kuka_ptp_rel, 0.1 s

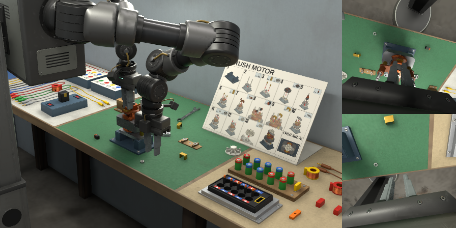R joints 82 38 -126 136 -63 -33 -12, 300 -271 973, 0 0 -100, 23 -97 0, 25. L joints 96 -14 -116 107 -61 -3 -142, 352 -50 1042, 1 -1 -100, -15 99 -1, 11. Torso joints 928. Base. Camera -483 -1360 1678, 57 72 -40, 79 -61 1

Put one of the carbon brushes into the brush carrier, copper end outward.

L: PTP_REL {A1 -0.01, A2 0.03, A3 -0.02, A4 -0.02, A5 0.02, A6 0.00, A7 -0.05}
L: GRIP(8.1)
